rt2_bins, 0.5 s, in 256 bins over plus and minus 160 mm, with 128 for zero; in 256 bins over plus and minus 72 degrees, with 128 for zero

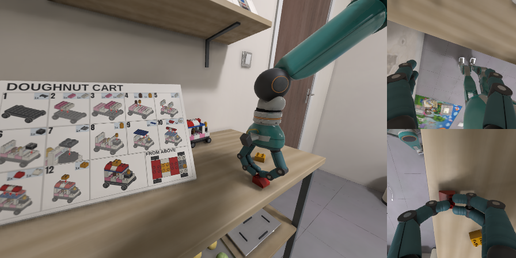R 261 -416 21, 0 0 -100, 98 -20 0, 3, tips 0 -11 129, 12 9 131, -12 9 130. L 366 292 222, 1 1 -100, 0 -100 -1, 126, tips 0 75 145, 12 -74 147, -12 -74 147. Base. Head -46 15. Camera 170 -67 238, 67 -69 -27, -72 -70 0

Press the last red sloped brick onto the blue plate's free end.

0 152 119 165 128 128 128 255 128 128 128 128 128 128 128 128 128 128 128 128 128 128 128 0 128 128 128 128 128 128 128 128 128 128 128 128 128 128
